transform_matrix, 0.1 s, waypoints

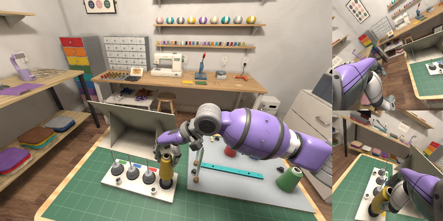R 466 -76 159, -12 10 -99, 65 76 0, 36, tips 15 20 124, 24 70 125, 7 72 125, -10 43 56. L 401 418 441, 0 0 -100, -100 0 0, 40, tips 15 -9 116, 15 -84 116, 7 -43 74, -10 -40 66. Base. Camera 172 -17 560, 83 -16 -54, -19 -98 0
right matrix: -0.752 0.649 -0.119 0.466 0.641 0.761 0.098 -0.076 0.154 -0.003 -0.988 0.159; gripper: 0.036; thumb: 0.015 0.020 0.124; index: 0.024 0.070 0.125; middle: 0.007 0.072 0.125; ring: -0.010 0.043 0.056
left matrix: 0.002 -1.000 0.000 0.401 -1.000 -0.002 -0.003 0.418 0.003 0.000 -1.000 0.441; gripper: 0.040; thumb: 0.015 -0.009 0.116; index: 0.015 -0.084 0.116; middle: 0.007 -0.043 0.074; ring: -0.010 -0.040 0.066
base: 0.000 0.000 0.000

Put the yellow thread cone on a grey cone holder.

right matrix: -0.749 0.649 -0.133 0.466 0.640 0.761 0.109 -0.076 0.172 -0.003 -0.985 0.135; gripper: 0.022; thumb: 0.017 0.049 0.116; index: 0.022 0.056 0.121; middle: 0.006 0.058 0.120; ring: -0.010 0.043 0.055
left matrix: 0.007 -1.000 -0.003 0.401 -1.000 -0.007 -0.008 0.418 0.007 0.003 -1.000 0.442; gripper: 0.039; thumb: 0.015 -0.009 0.115; index: 0.015 -0.085 0.116; ring: -0.010 -0.040 0.065
